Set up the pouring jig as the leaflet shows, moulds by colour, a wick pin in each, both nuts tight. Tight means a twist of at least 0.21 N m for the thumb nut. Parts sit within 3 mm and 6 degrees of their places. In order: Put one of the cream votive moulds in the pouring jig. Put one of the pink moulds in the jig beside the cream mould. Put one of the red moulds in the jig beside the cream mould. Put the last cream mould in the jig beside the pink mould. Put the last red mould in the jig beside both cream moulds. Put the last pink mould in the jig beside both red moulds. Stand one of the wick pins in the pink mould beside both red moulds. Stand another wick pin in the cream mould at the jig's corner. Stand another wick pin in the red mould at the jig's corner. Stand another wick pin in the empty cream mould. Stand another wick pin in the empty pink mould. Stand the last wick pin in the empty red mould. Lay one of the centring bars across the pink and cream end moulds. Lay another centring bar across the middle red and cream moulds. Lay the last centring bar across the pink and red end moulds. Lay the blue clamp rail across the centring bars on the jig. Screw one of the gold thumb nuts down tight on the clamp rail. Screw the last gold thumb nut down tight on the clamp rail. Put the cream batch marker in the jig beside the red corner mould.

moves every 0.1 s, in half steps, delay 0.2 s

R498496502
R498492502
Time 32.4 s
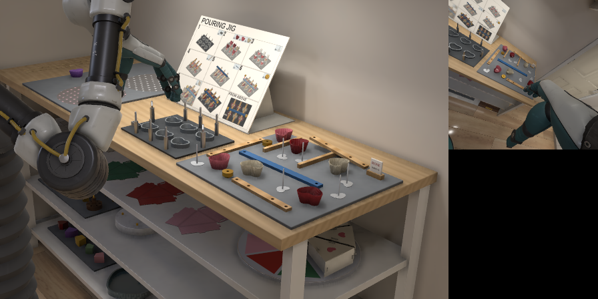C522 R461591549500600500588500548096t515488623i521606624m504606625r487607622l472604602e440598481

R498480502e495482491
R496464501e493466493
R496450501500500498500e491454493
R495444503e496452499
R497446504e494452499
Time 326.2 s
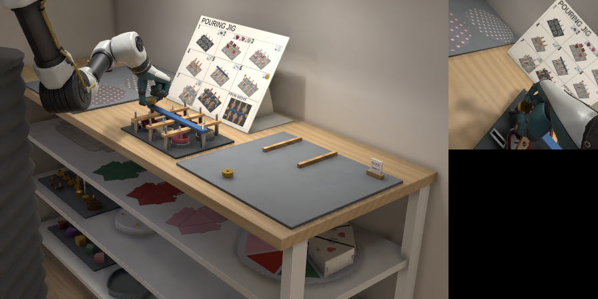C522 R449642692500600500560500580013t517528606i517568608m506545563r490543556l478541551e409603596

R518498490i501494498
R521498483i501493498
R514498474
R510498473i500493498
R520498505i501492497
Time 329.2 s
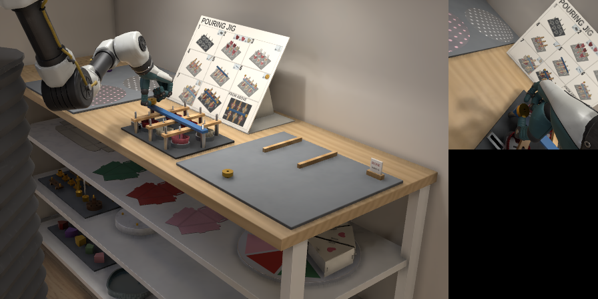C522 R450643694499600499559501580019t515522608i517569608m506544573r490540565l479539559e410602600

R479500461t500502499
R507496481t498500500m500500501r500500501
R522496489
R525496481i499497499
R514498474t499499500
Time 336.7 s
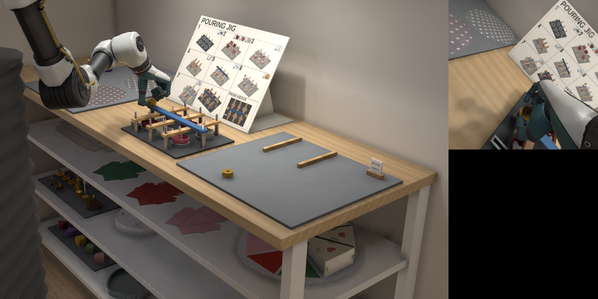C522 R449643695500600500559500580019t518522607i517569607m506544575r490540566l479539560e409602600

R507496483t499500500
R520496487t498499501
R523498481
R514498474i500496499
R508498475i499495499
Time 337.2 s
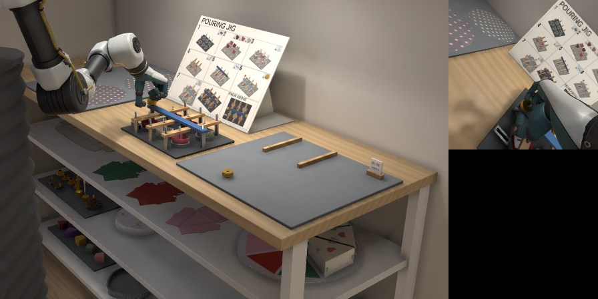C522 R448643691500600500559500580018t518525606i517572608m506544575r490540566l479539560e408604595

R519498507i500494499
R532498541i500494498
R519496539i500498499
R492496515i500501500
R475496508i500502501
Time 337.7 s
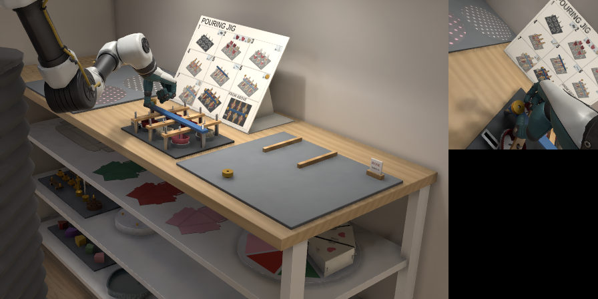C522 R455643692500600500560500580017t517523607i517567607m506544575r490540566l479539560e413602596

R472496514t503502500
R476496525
R482496528t505502499
R474496500t505504498
R466498467
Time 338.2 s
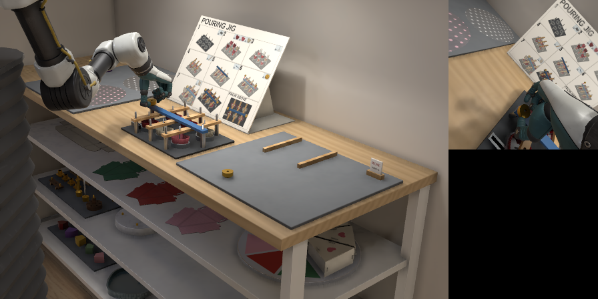C522 R450643694500600500559500580020t515522608i517569608m506544575r490540566l479539560e410602599

R479500463t500502499
R507496483t499500500
R522498487t498499500
R525498481i499497499
R514498472
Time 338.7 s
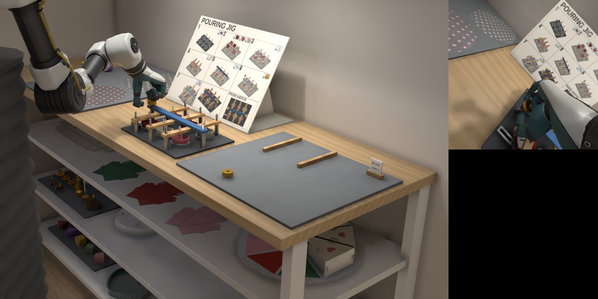C522 R447643691500600500559500580017t518525606i518572609m506544575r490540566l479539560e407604595

R508498473i500496498
R519498507i500495498
R532498541i500495498
R519496539
R492496515i500501500
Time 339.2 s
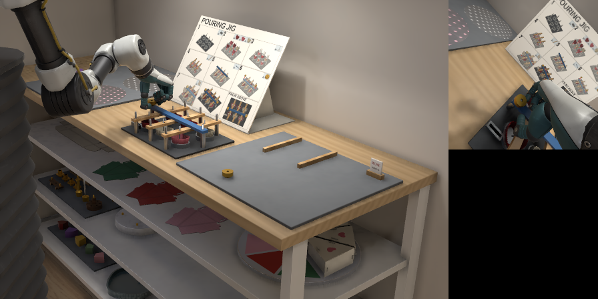C522 R453643689500600500560500580017t517524606i517569607m506544575r490540566l479539560e412604593

R475496508t501501500
R472496514i500501501
R476496525t505501501
R484496530t507502500
R495496509
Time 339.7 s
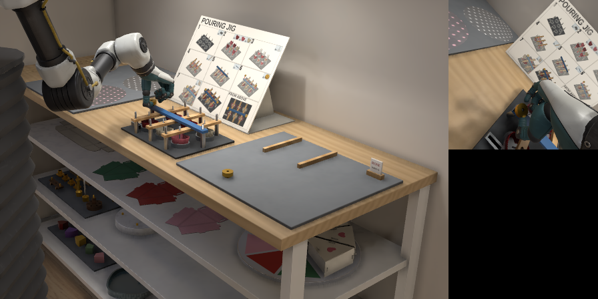C522 R451643693500600499559500580019t513523607i517569607m506544575r490540566l479539560e411602598

R501500480t503505498
R502500472t501505498
Rt499503498
Rt498502499
Rt497502499
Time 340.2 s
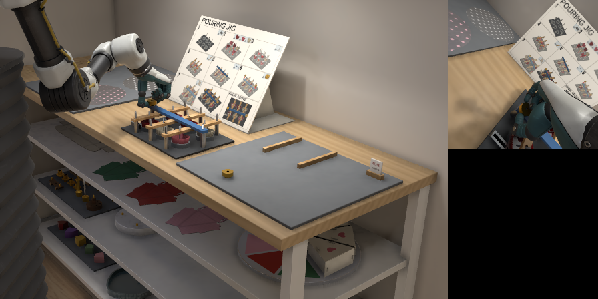C522 R450644693500600500560500580017t521525607i517569608m506544575r490540566l479539560e410603597

hold
Rt498501499
hold
Rt499500500
hold
R489496494t499499501
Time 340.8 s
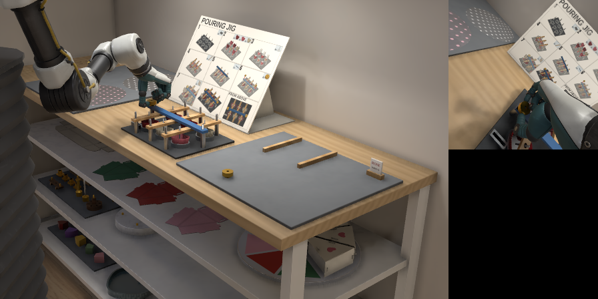C522 R450644692500600500560500580015t517526605i517569608m506544575r490540566l479539560e410603597

R467496487
R467496487500500502500
R491496495t500499500i500498499
R513498494i500495498
R520498487i500494498
R518498476i500494498
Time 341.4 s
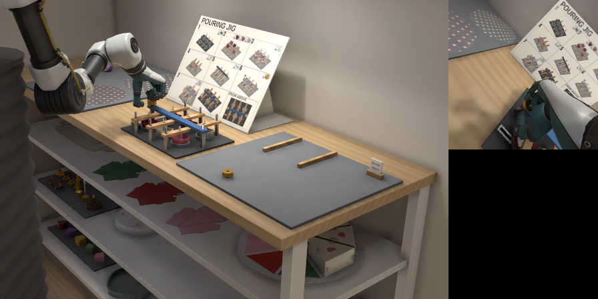C522 R446643691499600500560500580019t516525606i517574609m506544575r490540566l479539560e407604595

R511498469
R514498488i501493498
R528498528
R528496544i501495499
R504496527i500501501
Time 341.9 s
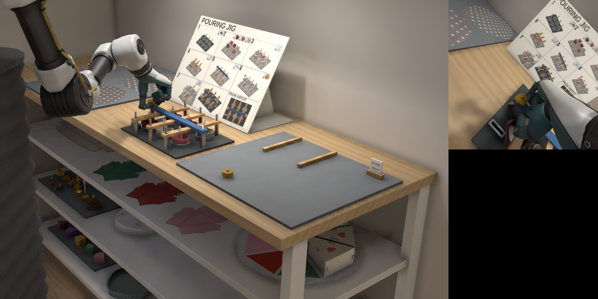C522 R451643687499600500560501580018t516524606i517570607m506544575r490540566l479539560e412604592

R481498507t501501500i500503501
R470496510i499503501
R475496521t504501500
R481496532t505501500
R491496521t506502499
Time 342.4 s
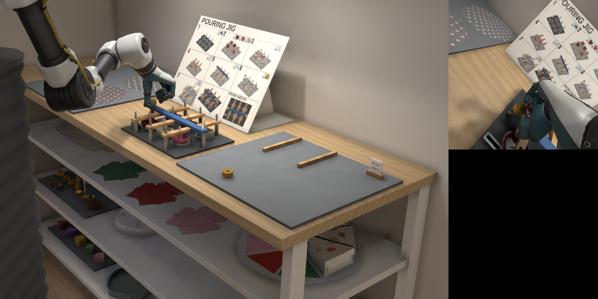C522 R452643693500600499559501580017t513524607i517569607m506544575r490540566l479539560e411602598

R499496492t504504498
R504500474
R503498478t500504498
Rt499503499
Rt498502499
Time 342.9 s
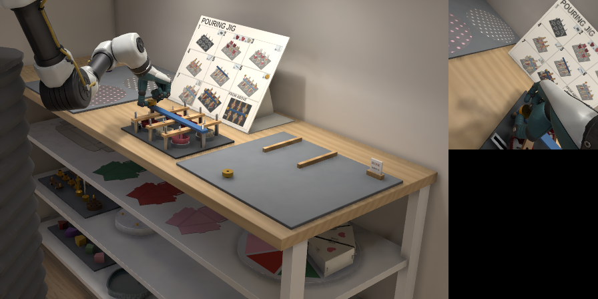C522 R450644693499600500560501580017t520524607i517569608m506544575r490540566l479539560e410603598

Rt497502499
hold
Rt498501500
hold
Rt499500500
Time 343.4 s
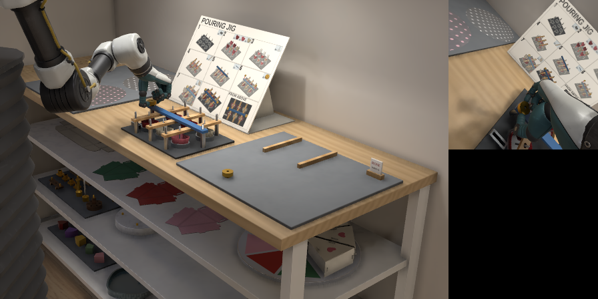C522 R450644692499600500560500580016t517526606i517569608m506544575r490540566l479539560e410603597

R498496498500502500500
R498496498500512498500t499499500
R496498499500524498500
R496498499500530500500t500499501
R496496499500530500500
R496496499500520498500t501500500
Rt501500500
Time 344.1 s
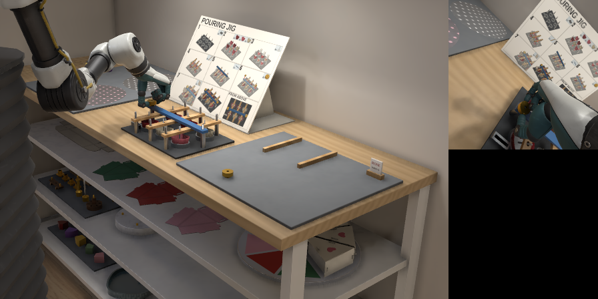C522 R450644692500600500570500571017t516525606i517569608m506544575r490540566l479539560e407603598

R498498500500500500500
hold
hold
Rt501505500i501495500
hold
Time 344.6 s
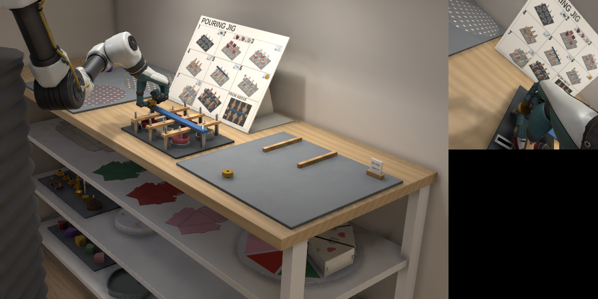C522 R450644692500600500576500565017t517524606i517569608m506544575r490540566l479539560e406603600

Rt499500500i501495500
Rt500501499i500498499
Rt500507497i501492496m500500497r500500498l500500498
Rt501514495i502488494r500500497
R498496498t501511496i502491496m500500497l501500497
Rt501512496i502490496m500500497r500500497
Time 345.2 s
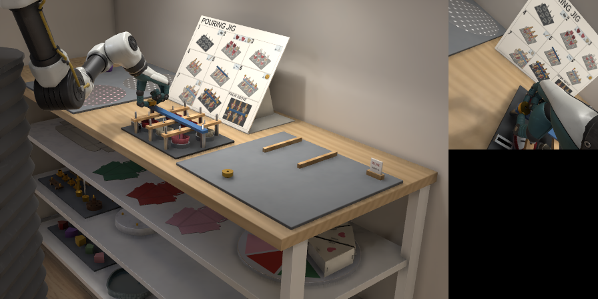C522 R450644692500600500576500565013t517526606i518565607m506544574r490540565l479539559e406603600

Rt501509497i501492497m500500497r500500497l501501497
Rt500507498i500493498m500500497
Rm500500497r499500497l500500498
R498496500500502500500i501493497m500500497l500500498
R498496500500512500500m500500497r500501497l500500498
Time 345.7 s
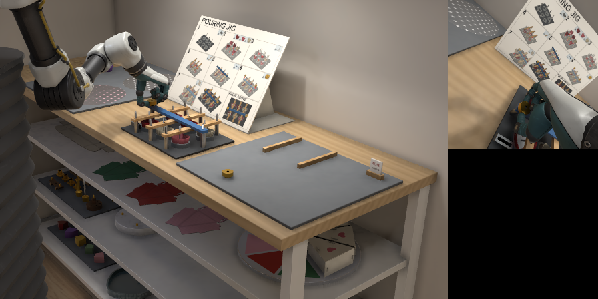C522 R450644692500600500576500565011t517528606i518565608m506544569r491540561l479540555e406603600

R498498500500524500500
R498496498500530500500m500500497r500501498l500501498
R498496500500532500500
R498496500500532500500t502507497m500501498r499501499
R498496500500530498500l500501499
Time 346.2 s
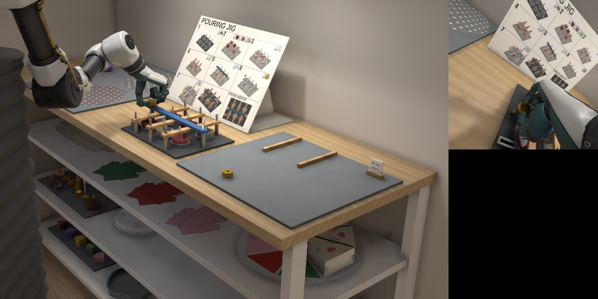C522 R450644692500600500584500554011t516528607i518564608m506544565r490541557l479540552e404602602

R498496500500530498500t502508497i501492497r500502499
R498496500498532500500t502507497i501493497
R498496500498530500500t502509496i502491496
R500496500500530500500t502508497i501492497
R500496500500532500500t502509496i502491496
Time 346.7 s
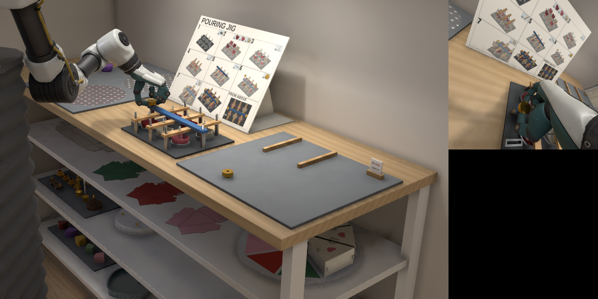C522 R450644692501600500595499532011t517528607i518564607m506545563r490543556l478542551e401601608

R498496500500532500500t502510496i502490496
R498496500500530500500t502512495i502489495
R500496500500530500500t503514494i502487494
R500496500500530500500t503515493i502486493
R498496500500530500500
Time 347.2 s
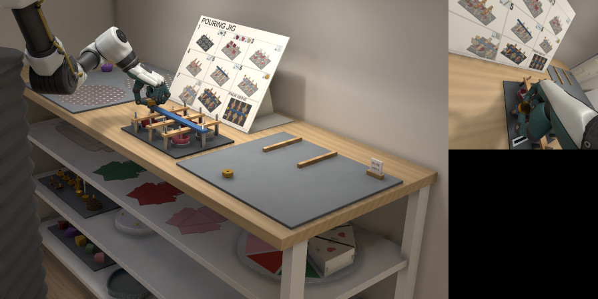C522 R450644692500600500600500502011t516528606i518564607m506545563r490543556l478542551e400597614

R498496500500530500500
R500496500498532500500
R500496500498532500500
R500496498500532500500
R500496498500530500500
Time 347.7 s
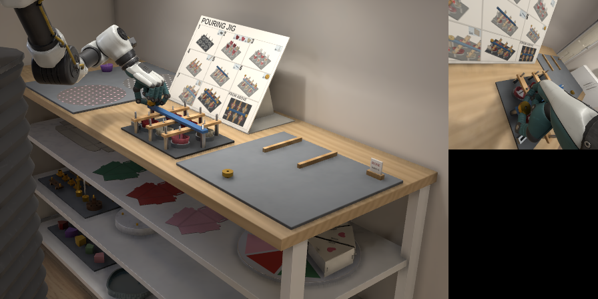C522 R450644692500600500598500478010t516529606i518564607m506545563r490543556l478542551e399593621

R500496498500532500500
R500496498500532500500
R500496498500532500500
R500496498500530500500
R499494496500530500500
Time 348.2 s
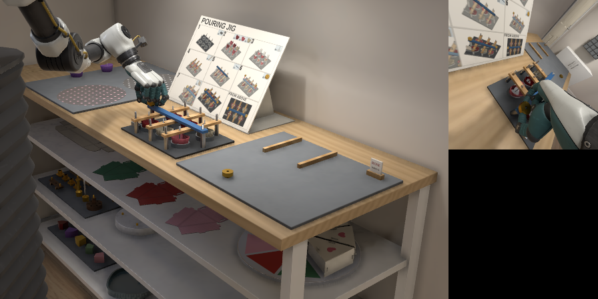C522 R449644692501600500586499450010t516529606i518563607m506545563r490543556l478542551e401587629

R499496496500524502500
R501496496500516502500
R501494496500512500500t505515493
R499496496500512500500
R500496498500512500500
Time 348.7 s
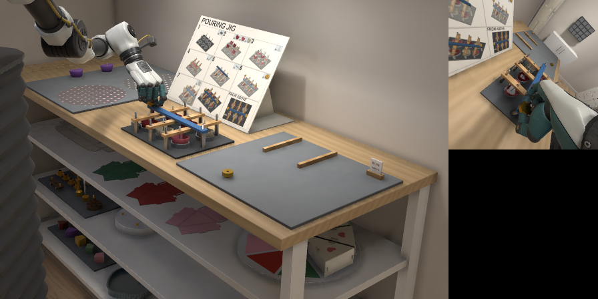C522 R449644692500600500574500432010t515529606i518563607m506545563r490543556l478542551e402580635

R500496498500510500500
R498496498500506500500
hold
hold
Rt505511495i501490496
